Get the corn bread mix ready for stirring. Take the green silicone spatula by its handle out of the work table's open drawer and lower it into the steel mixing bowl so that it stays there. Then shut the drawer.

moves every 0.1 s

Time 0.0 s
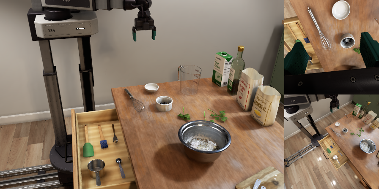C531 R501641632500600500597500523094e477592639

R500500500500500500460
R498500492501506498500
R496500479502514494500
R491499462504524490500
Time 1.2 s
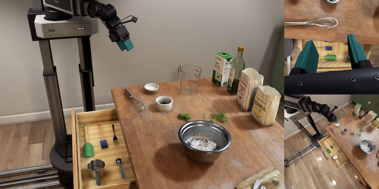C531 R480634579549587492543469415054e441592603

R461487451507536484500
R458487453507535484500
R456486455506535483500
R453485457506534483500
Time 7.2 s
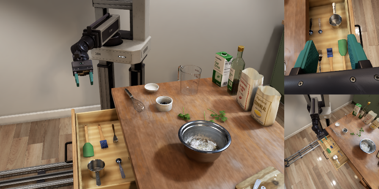C531 R432667548522560423404500472054e427636610

R500527500e500523500
R500526500e500523500
R500526500e500523500
R500526500e500523500
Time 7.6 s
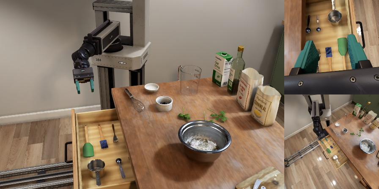C531 R432677548522559423404500472054e427646610

R500527500e500523500
R500527500e500523500
R500527500e500523500
R500526500e500523500
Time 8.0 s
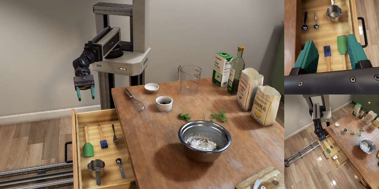C531 R432686548522560423404500472054e427656610

R500527500e500523500
R500526500e500523500
R500526500e500523500
R500525500e500523500
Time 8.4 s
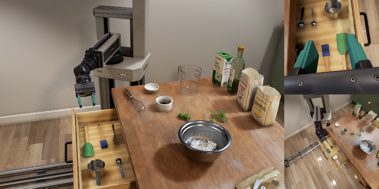C531 R432697548522559423404500472054e427666610

R500523500e500523501
R500520500e500522502
R500516500e500517501
R500510500e500511501
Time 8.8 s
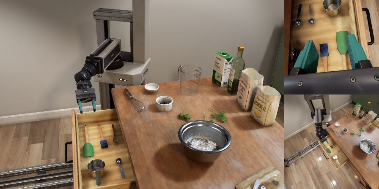C531 R432704548522558422404500472054e427676610

R500505500e500505500
hold
hold
hold
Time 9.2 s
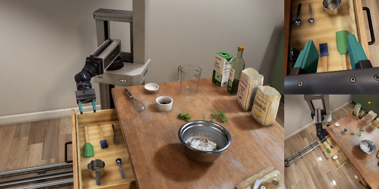C531 R432705548522558422404500472054e427677610

R500502500
R500507500e500507500
R500514500e500514500
R500520500e500519500
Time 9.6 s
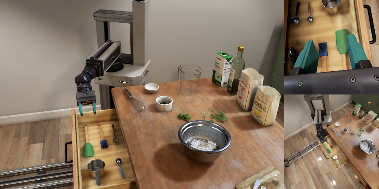C531 R432709548522558422404500472054e427680610

R500525500e500522499
R500530500e500523498
R500529500e500523498
R500527500e500523500
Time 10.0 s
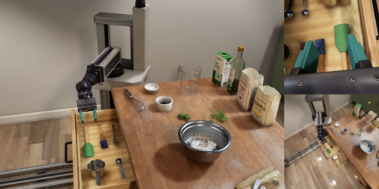C531 R432720548522560423404500472054e428690610

R500526500e500523500
R500527500e500523500
R500527500e500523500
R500527500e500523500
